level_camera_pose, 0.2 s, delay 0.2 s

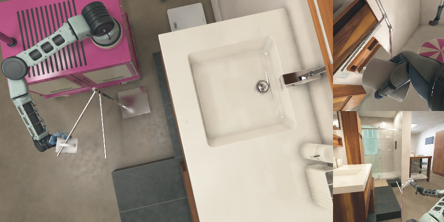R -489 1292 -59, 73 -47 -49, 27 -45 85, 75, tips 11 -10 103, 16 79 107, 2 77 106, -11 76 103, -24 88 85. Camera 2118, 0 100 8, 100 0 0
R378823235573453451527455585075t500500500i500500500m500500500r500500500l500500500

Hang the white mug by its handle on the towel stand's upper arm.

R378824235574453452528456585081t501492495i500513495m500514499r500512499l500510493
